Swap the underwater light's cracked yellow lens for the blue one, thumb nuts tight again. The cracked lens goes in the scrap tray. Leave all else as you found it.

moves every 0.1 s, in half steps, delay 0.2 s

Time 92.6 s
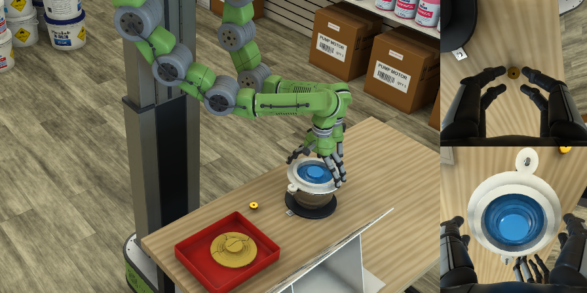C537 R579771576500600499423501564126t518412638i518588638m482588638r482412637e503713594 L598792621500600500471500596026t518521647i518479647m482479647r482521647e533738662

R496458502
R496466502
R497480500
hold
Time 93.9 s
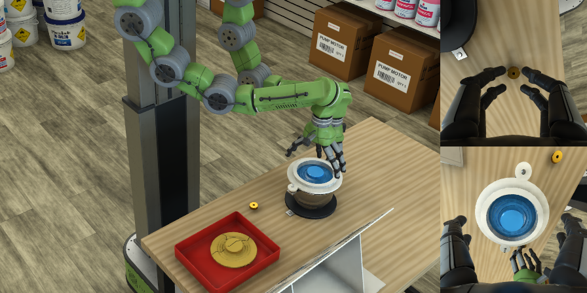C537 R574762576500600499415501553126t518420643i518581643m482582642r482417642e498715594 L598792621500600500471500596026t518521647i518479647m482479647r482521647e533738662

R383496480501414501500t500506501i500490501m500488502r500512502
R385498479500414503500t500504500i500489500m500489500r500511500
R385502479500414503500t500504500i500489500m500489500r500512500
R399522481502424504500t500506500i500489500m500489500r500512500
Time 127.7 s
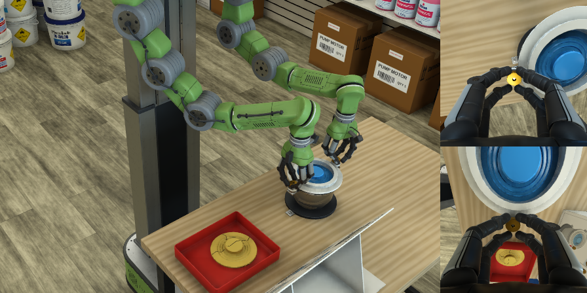C537 R560768561500600500583500444012t518485646i518513646m482514646r482486646e490724589 L598768592500600500417499445012t518515646i518487646m482487646r482513646e544715647

R499500501500398500500 L497500500501392499500t500499500
R496500502500398500500 L497498500500392500500r500498500
R497500500500398500500 L499498501500392500500
R497498500500398500500 L496500502500392500500
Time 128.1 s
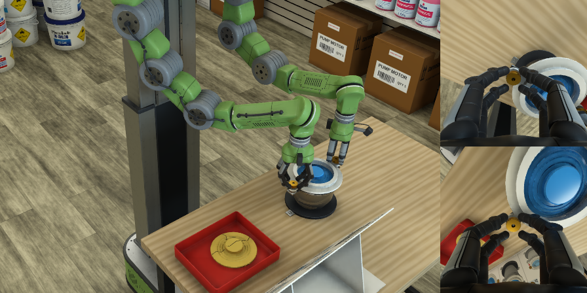C537 R560769561500600500598500518016t518484647i518516647m482516647r482484646e489723589 L598768592500600500483500401015t518516646i518485646m482484646r482516646e544718646

R496498502500398500500 L497498500500392500500
R497498500500398500500 L497498500500394500500
R499498501500398500500 L497500500500394500500
R497500500500398500500 L497498500500392500500
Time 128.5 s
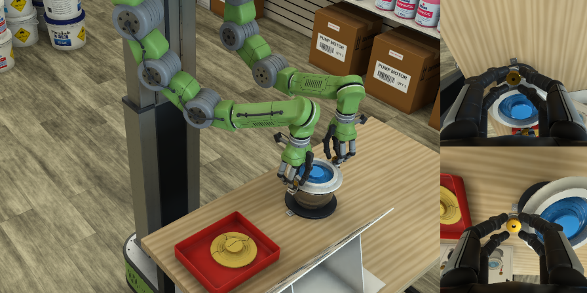C537 R560769561500600500557500582016t518484646i518516647m482516647r482484646e489721589 L598769592500600500561500421014t518516646i518485646m482484646r482515647e544721646

R497498500500398500500 L497498503500392500500
R496498502500398500500 L499498501500392500500
R497500503500396500500 L497500500500394500500
R499500501500396500500 L497498500500394500500
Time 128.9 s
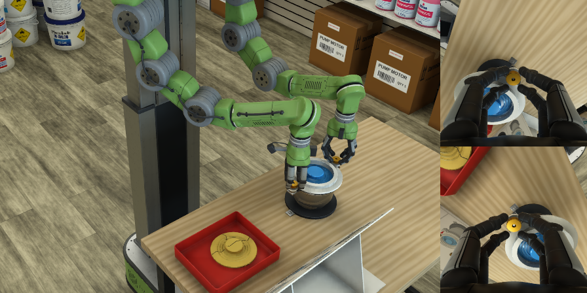C537 R560769561499600500472500596016t518484646i518516647m482516646r482484646e489720589 L598769592500600500600500501014t518516646i518485646m482485646r482515647e545724646

R497498500499398499500 L497498500500392500500
R497498500499398499500 L497498500500392500500
R497498500500398500500 L497498500500392500500
R497498500500398500500 L497498500500394500500
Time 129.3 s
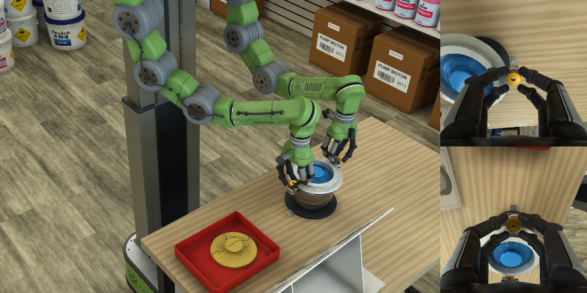C537 R560769561500600499418500557016t518484646i518516647m482516647r482484646e489718590 L598769592500600500574500567014t518516646i518485646m482485646r482515647e545727645

R496500502500398500500 L499500501500394500500
R497500503500398500500 L499500501500392500500
R499498501500398500500r500500501 L497498503500392500500
R497500500500398500500e499482499 L497500500500392500500i500498501
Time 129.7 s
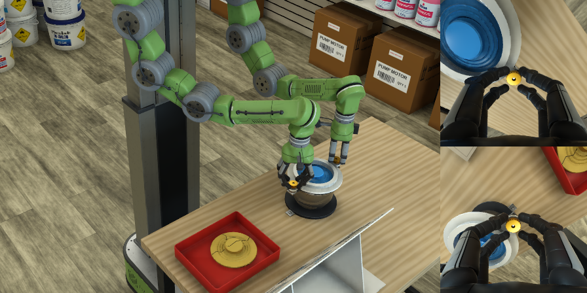C537 R560769561500600500402500482016t518484646i518516647m482516647r482485646e488716590 L598769592500600500502500600013t518516646i518486646m482485646r482515647e546729645

R497504500500402500500 L497502500500396500500
R497504500501418499500 L497502500500414500500
R496504502501438499500 L496504502500436500500
R497500500500466500500 L499502501499464499500
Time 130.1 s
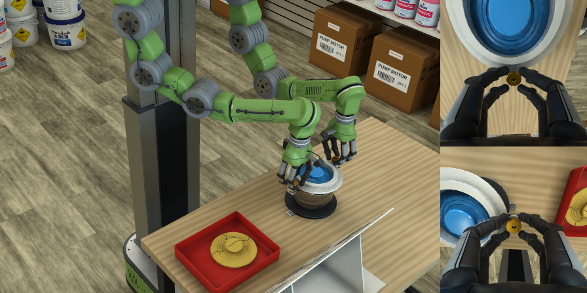C537 R560770561500600500438500422016t518484646i518516647m482516647r482485647e488713590 L598770592500600501433499574015t518516646i518485647m482485646r482515647e546730644

hold
hold
L496496502
hold
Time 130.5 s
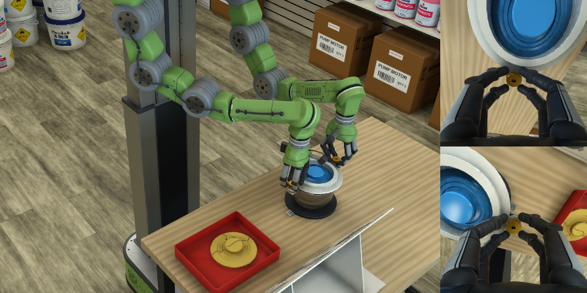C537 R560770561500600500450500413016t518484646i518516647m482516647r482485647e488713590 L598770592500600500422500562015t518516646i518485647m482485646r482515647e546731644

L497498500500500500500
Rt500502500i500497500m500497500r500504500 Lt500498500i500503500m500502500r500497500
Rt500505500i500495500m500495500r500506500 Lt500495500i500505500m500504500r500495500
Ri500494500m500495500r500506500 L497498500500502500500i500505500r500495500
R496500502500502500500t500505500i500494500m500495500r500506499 L497498500500504500500t500495500i500506500m500504500r500495500
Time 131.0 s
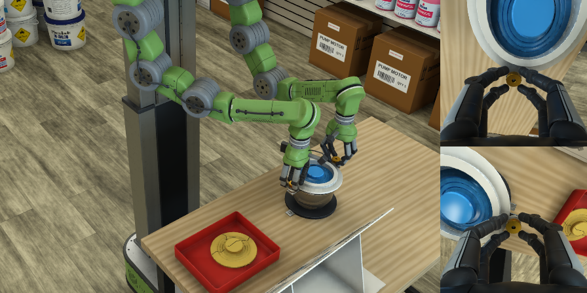C537 R560770561500600500450500413013t518485646i518515647m482515647r482486647e488713590 L598770592500600500422500562013t518514646i518486647m482485646r482514647e546731644

R496500502500506500500t500505500i500494500m500495500r500506499 L497498500500506500500t500495500i500506500m500504500r500495500
R497498500500512500500t500505500i500494500m500495500r500505500 L496498502500512500500t500495500i500506500m500504500r500494500
R497498500500522500500t500505500i500499499m500495500r500501500 L496498502500522500500t500495500i500501499m500504500r500499499
R497500500499540499500t500503499i500495497m500496498r500504498 L499498501500542500500i500500499m500505500r500500499
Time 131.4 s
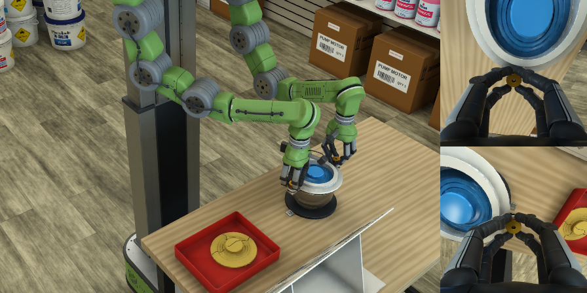C537 R560770561500600500447500415002t518491647i518509647m482509647r482492647e488713590 L598770592500600500424500565001t518509647i518492647m482490646r482509647e546731644

R497500500499560499500t500506496i500489494m500490495r500511494 L499498501500562500500t500499500i500503499m500503500r500497499
R497498500500582500500t500510494i500483492m500485492r500516492 L497498500500586500500t500496497i500510496m500506497r500490496
R497498500500600500500 L497498500500606500500t500491496i500517493m500511494r500484494
R499496501500608500500t500511495i500484492m500484492r500516492 L497498500500614500500t500488494i500520491m500515492r500481491
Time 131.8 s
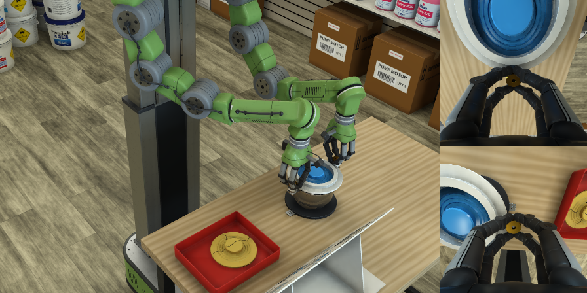C537 R560770561500600500415500448000t519493646i518505645m482507646r482495646e488714590 L598770592500600500463500593000t519506647i518492647m482493647r482507647e546730644

R499496501499610499500i500485493 L496498502500616500500i500519491
R497496500499610499500 L497498503499616499500
R497496500500612500500 L497498500499616499500
R497498500500612500500 L497498500501616499500
